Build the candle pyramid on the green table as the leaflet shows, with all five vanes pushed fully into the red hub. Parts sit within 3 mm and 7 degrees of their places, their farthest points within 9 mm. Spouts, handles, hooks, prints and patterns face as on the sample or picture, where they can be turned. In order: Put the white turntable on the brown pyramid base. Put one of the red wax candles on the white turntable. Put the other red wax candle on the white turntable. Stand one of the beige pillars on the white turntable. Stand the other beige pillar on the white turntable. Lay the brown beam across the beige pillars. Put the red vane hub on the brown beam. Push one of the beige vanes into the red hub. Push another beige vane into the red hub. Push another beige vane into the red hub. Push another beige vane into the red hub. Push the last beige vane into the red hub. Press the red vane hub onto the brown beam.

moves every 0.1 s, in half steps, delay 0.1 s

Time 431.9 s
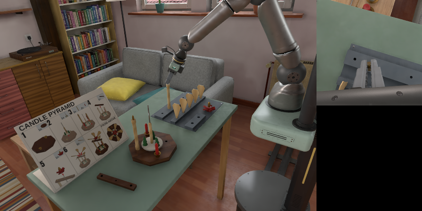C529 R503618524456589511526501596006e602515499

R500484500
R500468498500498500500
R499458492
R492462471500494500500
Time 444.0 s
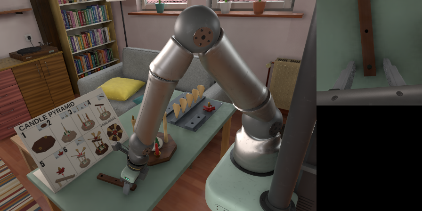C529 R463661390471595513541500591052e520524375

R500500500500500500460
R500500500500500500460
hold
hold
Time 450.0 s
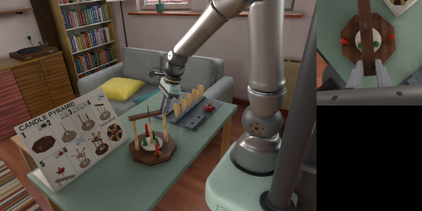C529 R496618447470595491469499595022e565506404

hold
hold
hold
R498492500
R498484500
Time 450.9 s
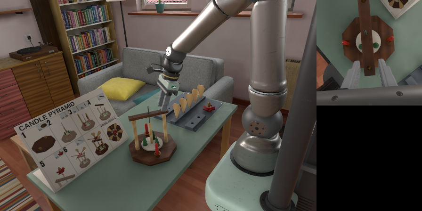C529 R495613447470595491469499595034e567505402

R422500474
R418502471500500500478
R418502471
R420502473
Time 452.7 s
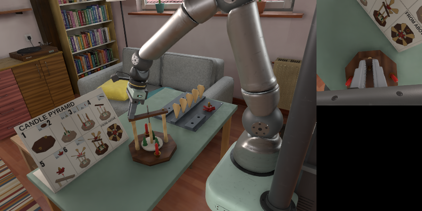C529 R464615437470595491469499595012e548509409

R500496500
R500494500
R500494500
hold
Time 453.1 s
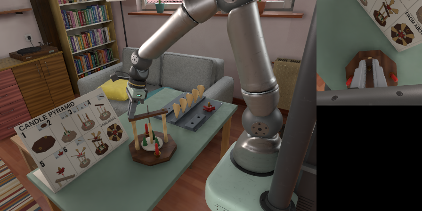C529 R464615437470595491469499595012e549509408

hold
R502500500
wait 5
R504488502
R510474503
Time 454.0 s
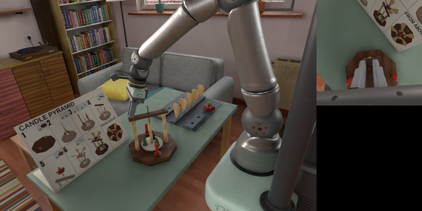C529 R464614437470595491469499595012e549509408

R518452505
R525438512500504500500
R540446527500514500500
R555464543500522500500
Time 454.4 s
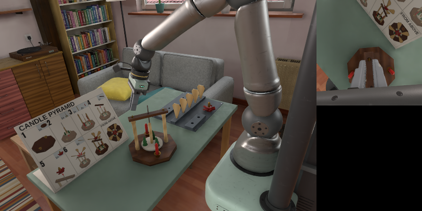C529 R468605438470595491470499595012e556507405

R568482556500532500500
R579498567500540500530
R581512571500542500500
R577520568500542500500
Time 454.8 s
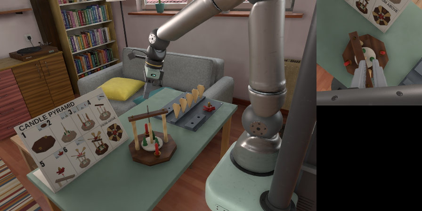C529 R482600450469595499493499600017e566505402

R575530566500542500500
R575538566500542500500
R575544566500544500500
R575548564500544500500
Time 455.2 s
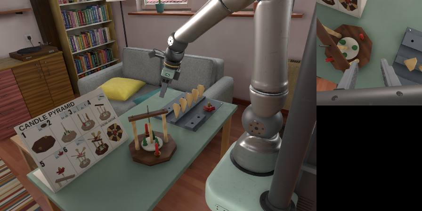C529 R499606465469595508525500597042e569505401

R575550562500542498500
R573548562500542498500
R573548564500542500500
R575548564500542500500
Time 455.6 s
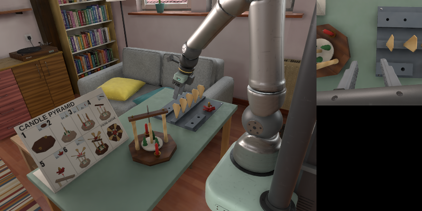C529 R516617479474595517555500583042e566506406

R577550564500544500500
R575548562500544500500
R575548562500542500500
R575548562502542498500
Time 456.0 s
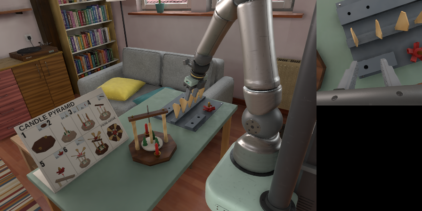C529 R532628493480595524579501561042e561508417

R575550562500542498500e473526564
R575548562500542500500e477528566
R572544558500540500500
R562540549502536500500
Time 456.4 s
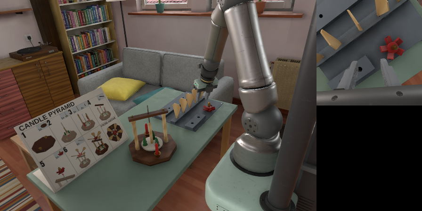C529 R549638506489595529594501533042e556513431

R543530536502526500500
R528516522500516500500
R513506511
hold
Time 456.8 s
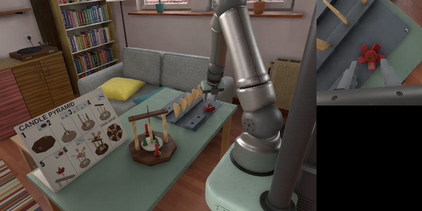C529 R559645515495595531599501513042e555518441

hold
hold
hold
R500516504
R497532508
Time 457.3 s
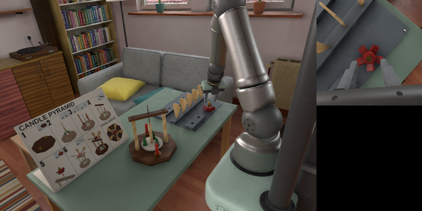C529 R560645515496595531599501512042e555519441

R497536510500500498500
R499532510
R497524508
R500514506
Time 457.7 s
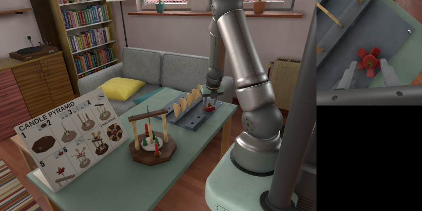C529 R559652517497595531599500512042e555522447

hold
hold
R500500500500500500460
R500500500500500500460
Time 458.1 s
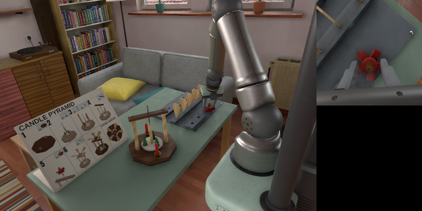C529 R559654518497595531599500512042e556523449

R500500500500500500461
hold
hold
hold
R500492500
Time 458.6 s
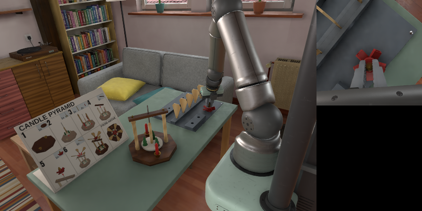C529 R559654518497595531599500512011e556523449

R500480500
R498464498
R493452493500498500500
R478446478500492500500
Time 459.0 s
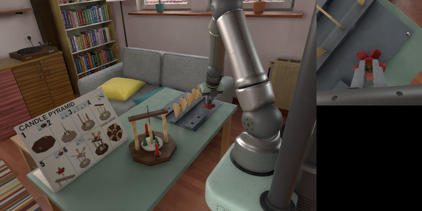C529 R559648517496595531599500512011e554521446

R461442463500488500500
R446442448500484500500
R437444439500480500500
R433444434500478500500
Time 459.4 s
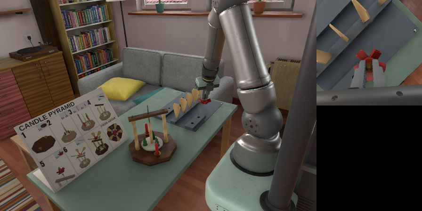C529 R549636508493595531597500522011e553514431

R433444434498478500500
R433442436498478500500
R433444436500478500500
R431444434500478500500
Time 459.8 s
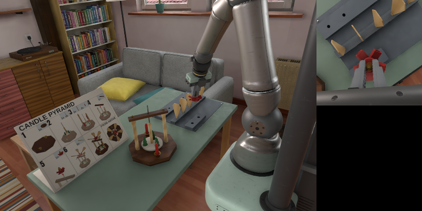C529 R535623494488595529592500539011e558508413

R431446432500480500500
R429450432500480500500
R429452432498478500500
R427454430498478502500
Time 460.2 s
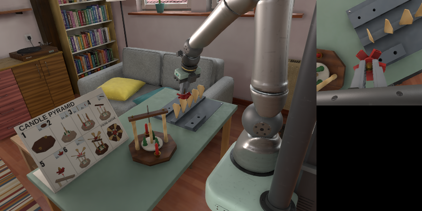C529 R519611479484595527585499553011e571505403

R428458428500478502500
R426460428500478500500
R426460428498478500500
R426462428498478500500
